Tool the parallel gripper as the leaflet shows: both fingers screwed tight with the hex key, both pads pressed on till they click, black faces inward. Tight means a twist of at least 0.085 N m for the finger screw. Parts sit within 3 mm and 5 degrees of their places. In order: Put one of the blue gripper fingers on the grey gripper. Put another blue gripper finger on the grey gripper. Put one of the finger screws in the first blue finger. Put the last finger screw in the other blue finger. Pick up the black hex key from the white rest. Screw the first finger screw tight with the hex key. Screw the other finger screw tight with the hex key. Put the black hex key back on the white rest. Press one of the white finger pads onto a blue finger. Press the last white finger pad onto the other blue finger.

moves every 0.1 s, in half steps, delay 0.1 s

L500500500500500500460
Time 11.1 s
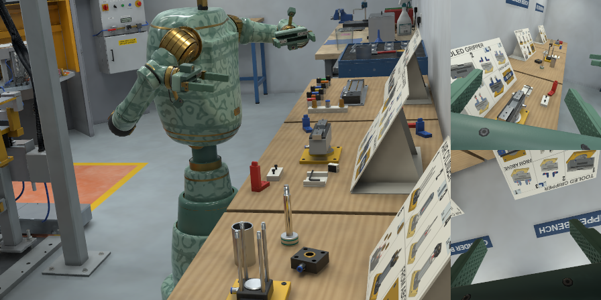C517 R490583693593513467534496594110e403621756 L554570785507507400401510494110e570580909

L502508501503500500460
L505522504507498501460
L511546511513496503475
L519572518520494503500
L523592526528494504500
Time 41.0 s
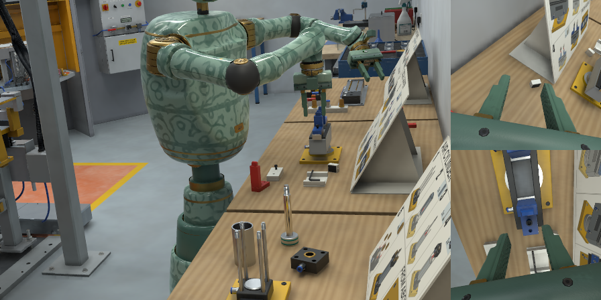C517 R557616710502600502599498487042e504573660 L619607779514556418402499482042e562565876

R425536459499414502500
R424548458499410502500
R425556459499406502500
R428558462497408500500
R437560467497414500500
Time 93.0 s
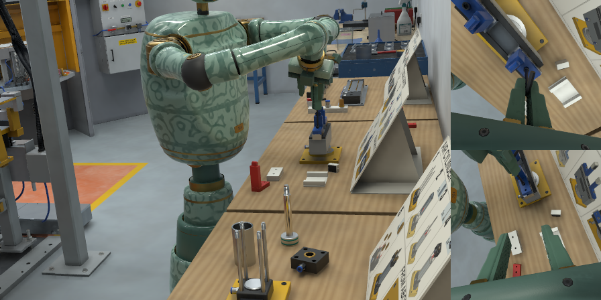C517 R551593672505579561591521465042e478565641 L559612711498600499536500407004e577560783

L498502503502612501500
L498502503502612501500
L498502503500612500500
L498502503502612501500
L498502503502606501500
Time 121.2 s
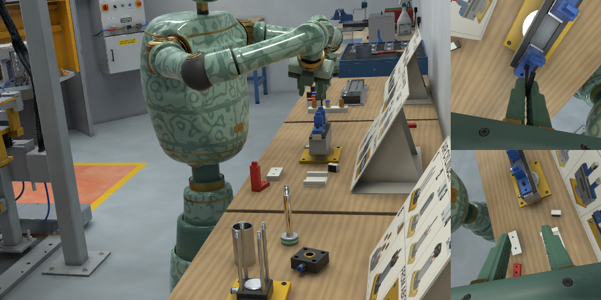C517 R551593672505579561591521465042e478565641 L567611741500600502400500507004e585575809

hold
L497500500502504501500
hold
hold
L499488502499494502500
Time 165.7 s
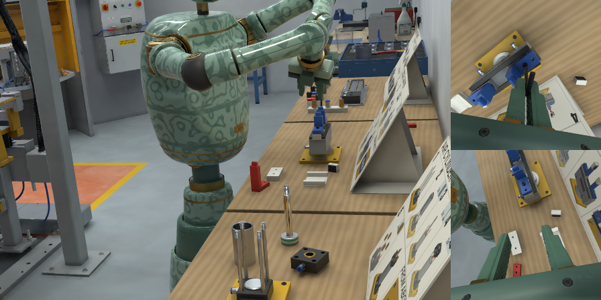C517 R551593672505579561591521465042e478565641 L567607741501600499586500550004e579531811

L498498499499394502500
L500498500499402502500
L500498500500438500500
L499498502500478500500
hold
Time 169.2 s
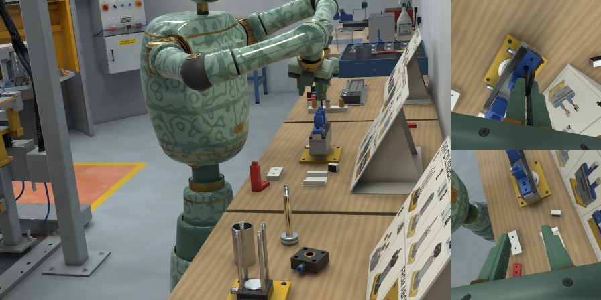C517 R551593672505579561591521465042e478565641 L567613741500600496600500501004e582539812

L500500503501566498500
L500500503501566498500
L500500503500564500500
L502500501498548499500
L500500500498530499500
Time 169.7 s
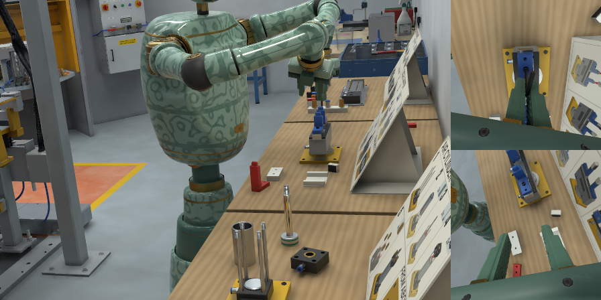C517 R551593672505579561591521465042e478565641 L567613741498600497583500444004e584545813

L500500500501514498500
hold
hold
L499500502498500499500
hold
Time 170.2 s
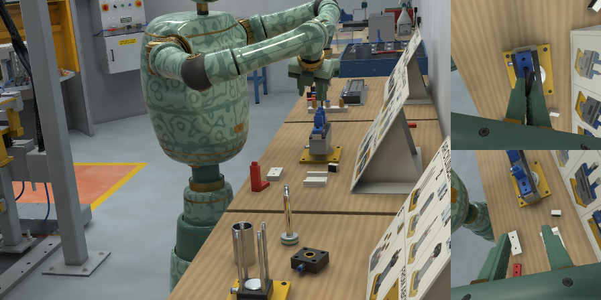C517 R551593672505579561591521465042e478565641 L567613741498600497577500437004e584547813

hold
L500500500500514500500
L500500500500526500500
L499500502500528500500
L499500502500524500500
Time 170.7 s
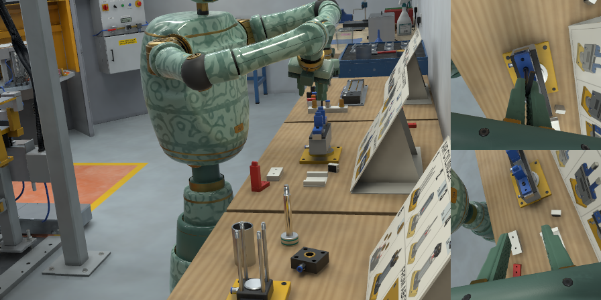C517 R551593672505579561591521465042e478565641 L567613741498600497569499428004e585548813

L499500502500514500500
hold
hold
L499500502500528500500
L499500502500556500500
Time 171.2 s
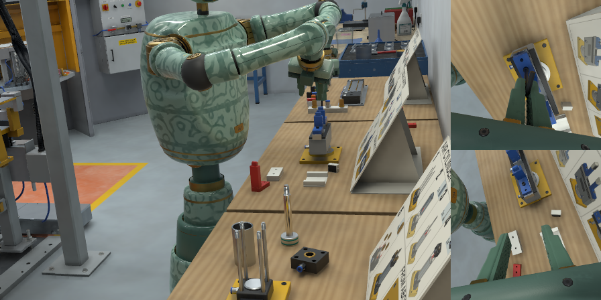C517 R551593672505579561591521465042e478565641 L567613741498600497563499422004e585549814

L499502502500566500500
L499502502500566500500
L499502502500568500500
L499502502500564500500
L499500502500550500500
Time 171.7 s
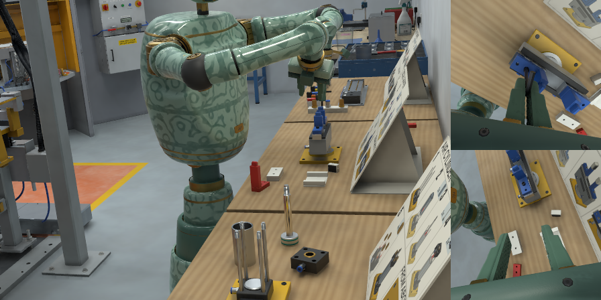C517 R551593672505579561591521465042e478565641 L567613741497600499504499400004e586554813

L499500502500532500500
hold
L499500502500504500500
hold
hold
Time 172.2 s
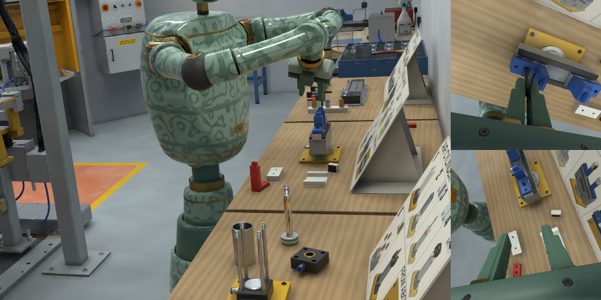C517 R551593672505579561591521465042e478565641 L567613741497600499484499401004e586557813

L499500502501514498500
L498500503501526498500
L499500502500528500500
L500500503502524501500
L499500502502514501500
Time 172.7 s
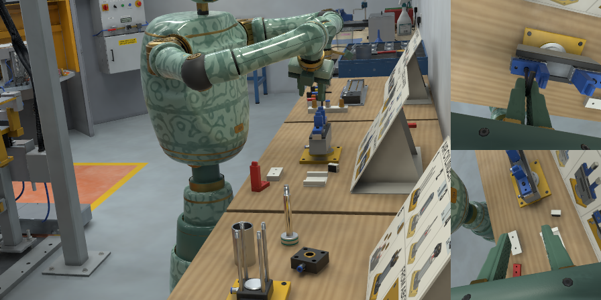C517 R551593672505579561591521465042e478565641 L567613741497600500467499406004e586558812

hold
hold
L498500503500528500500
L499500504500556500500
L499500504500566500500
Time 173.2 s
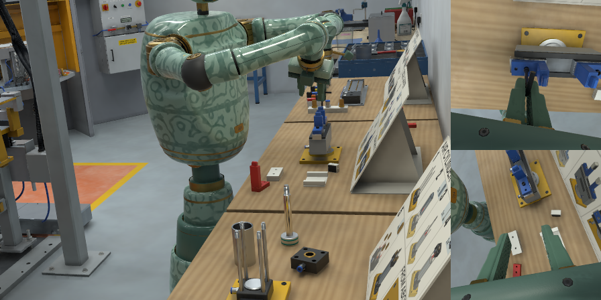C517 R551593672505579561591521465042e478565641 L567613741497600500451499413004e586559812

L499500502501568498500
L499500502501568498500
L500502503502564501500
L500502503502550501500
L500502503501532498500
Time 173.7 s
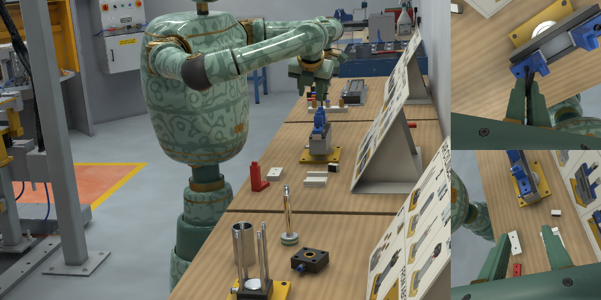C517 R551593672505579561591521465042e478565641 L567613741498600502411499455004e586565811

L500502503501516498500
hold
hold
L500502503500510500500
L500502503500520500500
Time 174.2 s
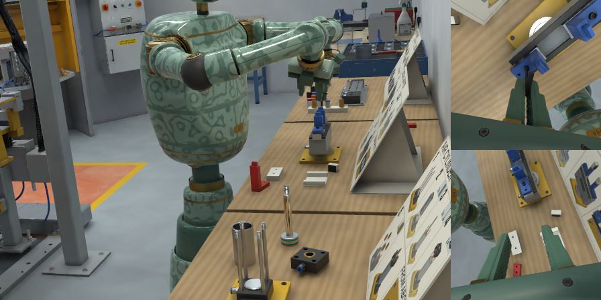C517 R551593672505579561591521465042e478565641 L567613741498600502406499466004e586566810

L500502503501524498500
L500502503501522498500
L502502501501514498500
hold
hold
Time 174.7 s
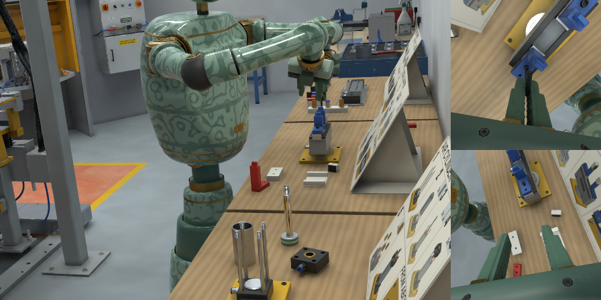C517 R551593672505579561591521465042e478565641 L567613741499600503402499481005e586567810

R504496511 L502500501500498500500
R507494523 L502500501500494500500
R514488544 L502498501501488498500
R521482562 L500494500501484498500
R520480572 L500482500500484500500
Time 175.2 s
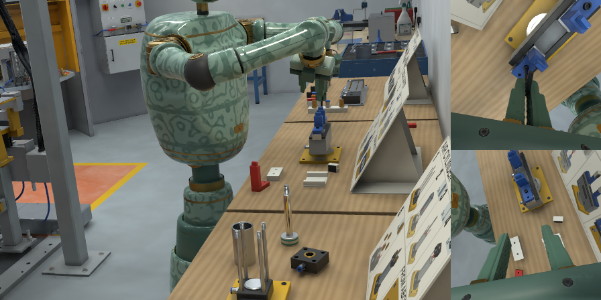C517 R553591679505579561591521465042e480566642 L567613741499600503403500475005e586567810

R516482571 L498466499497484500500
R511484554 L495442494496476502500
R504488534 L487428490496462505500
R501496516 L485434483495442509500
L484436478495426514500
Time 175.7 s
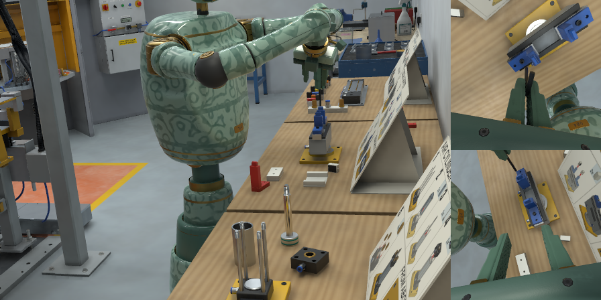C517 R557587692505579561591521465042e486566645 L566601740495600500413496451004e586558810

R500500500 L482438474495414519500
L481442472496408522500
L481450472496406525500
L484456472498406526500
L488462470501408528500
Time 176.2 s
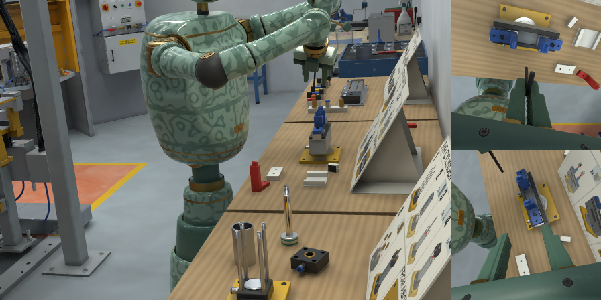C517 R557588692505579561591521465042e486566646 L561586732482597486479483404004e584544811

L488464470503410532500
L486470469503410535500
L490476467505412536500e493476509
Re500508500 L493480469508414539500e494476508
L493484469508414542500e494482508
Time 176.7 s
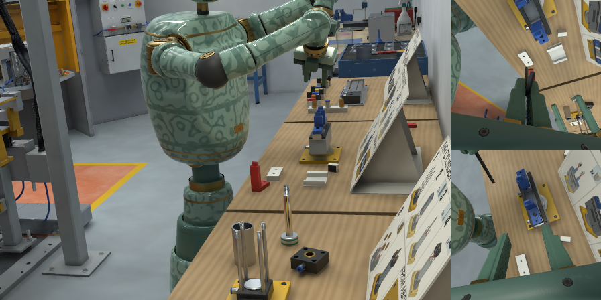C517 R557588692505579561591521465042e486566646 L558578724471591470562494422004e582537813

L496492469508416545500e495488509
L497496468510416549500
L499502469511418551500e504508508
L501506470509420553500e507514508
L502512471511424554500e511526506
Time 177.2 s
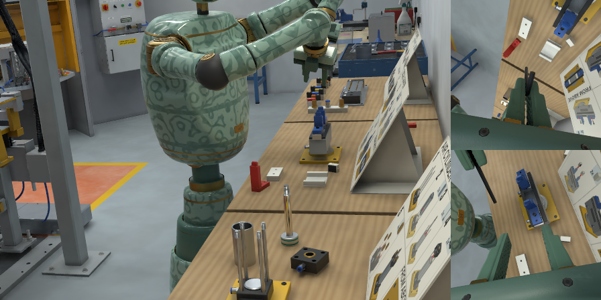C517 R557588692505579561591521465042e487567646 L557577716465582454594531482004e581534814

L504518472513426558500
L506526472512426563500e510530503
L509534472512428563500e510532503
L510542475511434564500e509530502
L510550477509442560500
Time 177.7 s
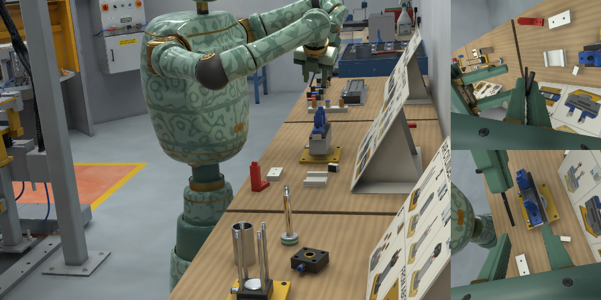C517 R557588692505579561591521465042e487567646 L559584707462566436546574549004e583541815

L508544483507456546500
L506532489505472529500
L501518496502486514500e504516498
hold
L499498502500500500500
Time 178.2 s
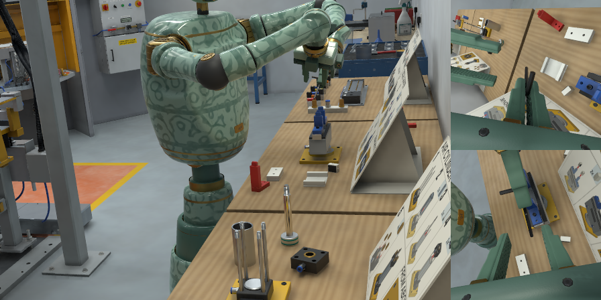C517 R557588692505579561591521465042e487567646 L560593704463558428505579561004e585547815

hold
hold
R501504506
R503510515
R508520526
R510528533500498500500
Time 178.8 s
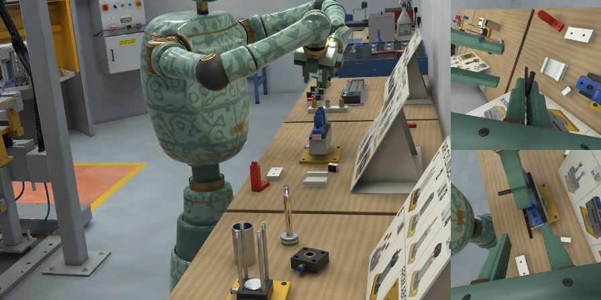C517 R557589694505579561591521465042e487567646 L560593704463558428506579561004e585547815

R508532532
R505528526
R501520518
R499510512
R499504504
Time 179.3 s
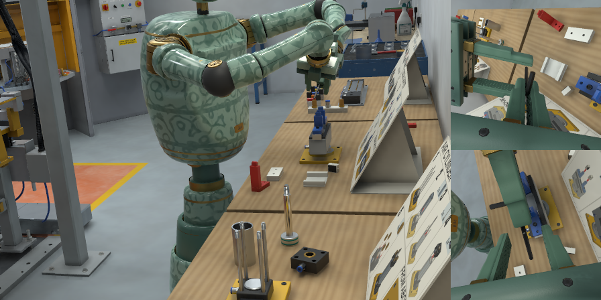C517 R559596701504579561592521466042e490572648 L560593704463558428506579561004e585547815

hold
hold
hold
R497500500500500500460
R497500500500498500460
R499500502498498499467
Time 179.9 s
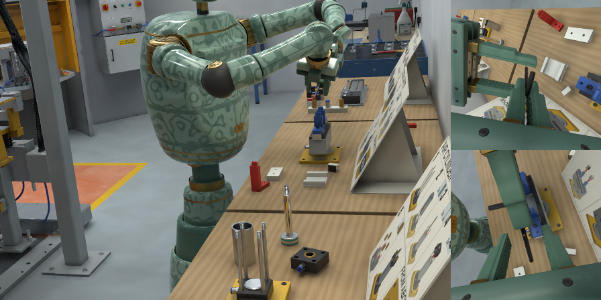C517 R559597701505579561592521466033e490573648 L560593704463558428506579561004e585547815

hold
hold
hold
hold
L497500500500500500538
L499500502
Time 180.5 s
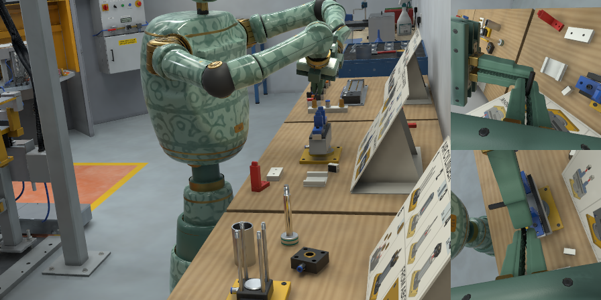C517 R559597701505579561592520467005e490573648 L560593704463558428506579561004e585547815

hold
L502498501
L502494507
R498500499 L505488514
R498506496496490495500 L512478527
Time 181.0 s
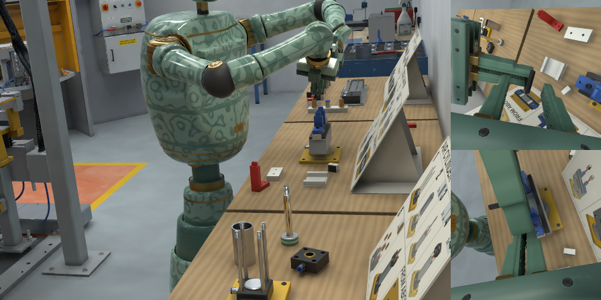C517 R559597701504579561592520467005e490573648 L561592705463558428506579561042e585547816

R498516493494478485500 L521470539502498501500
R497532488486458472500 L536472545503490510500e500508556
R496546479481440460500 L548482550502480520500e500522558
R497552475479430456500 L565496553504466531500e498528567
R495556474477422454500e497500498 L579506559506456541500e493530571
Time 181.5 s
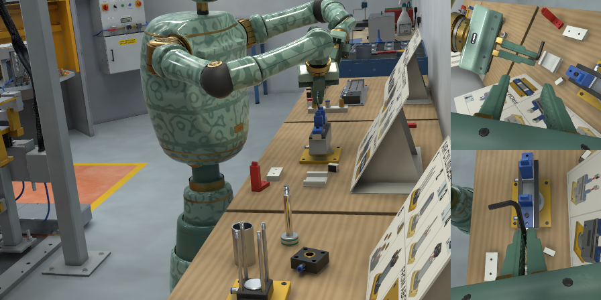C517 R559604698503584554600500494005e489572648 L568587714465557426495578562042e585548828

R494554472479418456500 L585516563508450545500e489530570
R492552471479416458500 L581520568508450545500e484530569
R491552470478416463500 L576524572507450543500
R489550471479414466500 L574524575505452542500
R486550472479412468500 L568526578505454539500
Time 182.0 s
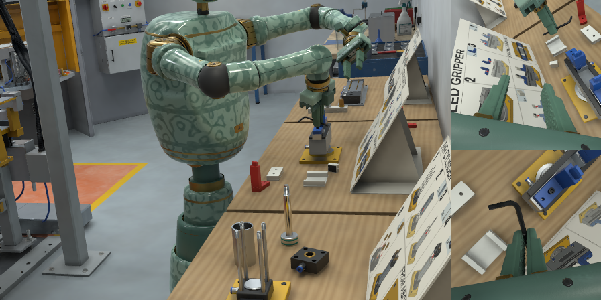C517 R557619691502592539569470566005e487572647 L590591731479551417440561552042e581556847

R488546470479412471500 L565528583505454539500
R486544472480412477500 L558528585506454538500
R485544471480410480500 L555530589505456536500
R485542471482408481500 L550530592505456536500
R485540471482406484500 L546530594504456534500e462502552
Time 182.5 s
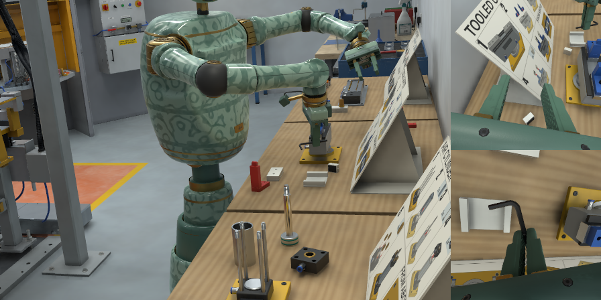C517 R553633682501598520481480596005e486571646 L609599756499551414405527517042e573559863

R484538472483408486500 L538524591504458531500
R484538472482408491500 L533522584502462530500
R484536472484410495500 L524518564503472522500
R486532476485416496500 L514512541503482512500
R489522481490438497500 L506504518
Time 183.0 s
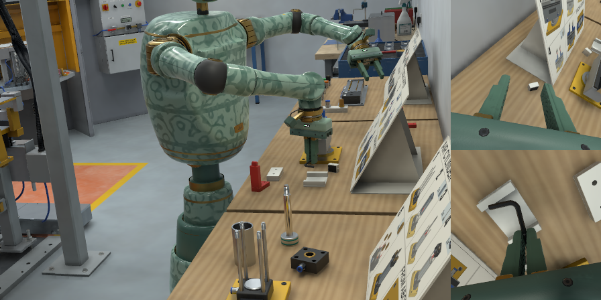C517 R550643675499600506417496556005e485570645 L618605776513555418401502486042e563561875

R491512488493462499500
R495506494497480500500 L498498499500500500500
hold
hold
hold
R499504502
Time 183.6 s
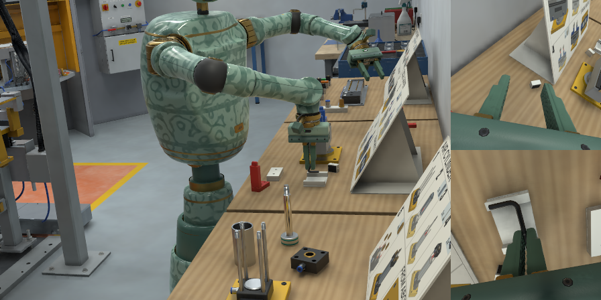C517 R548646672500600500403500525005e485569645 L619606778515556419402500482042e562561876

R500508503
R502516501
R502520501
R500522500
R500520500 L499500502
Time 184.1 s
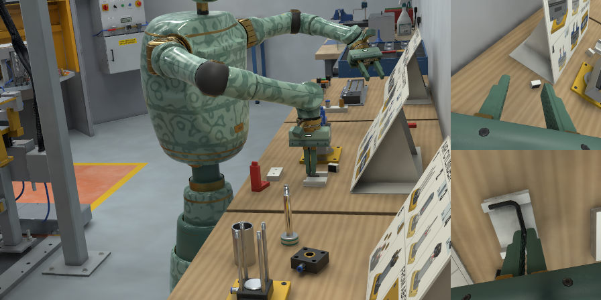C517 R548650673499600500403499525005e486571646 L619606778515556419402501483042e562561876

R500514500
R500506500
hold
hold
R499500502500500500540
R499500502500502500540
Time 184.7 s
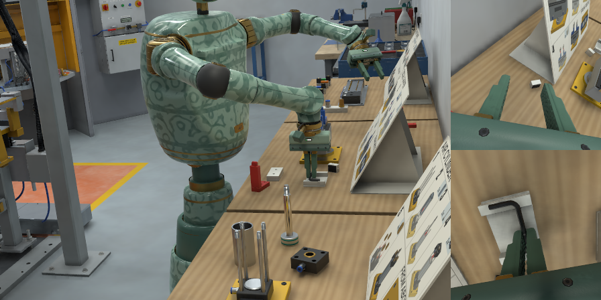C517 R548653673499600500403500526005e486573646 L619606778515556419402501483042e562561876

R500498500500502500540
R500496500500500500513
R499488502
R499478502
R500460500501500498500
